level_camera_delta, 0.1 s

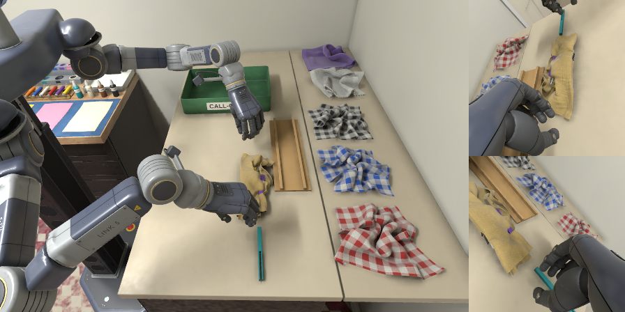R -35 564 386, 8 100 3, 95 -9 31, 24, tips 15 27 125, 21 66 126, 4 66 126, -12 67 122, -28 69 109. L -12 568 685, 0 100 1, -47 -1 88, 16, tips 15 -32 124, 21 -62 126, 4 -62 125, -12 -63 122, -27 -65 109. Base. Camera 641, -5 70 72, 100 7 0

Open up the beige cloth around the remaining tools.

R497500499500500500499t501500500i500500500m500500500r500500500l500500500 L503502494500491500532t500517500i500483500m500483500r500485500l500487500 B500500500
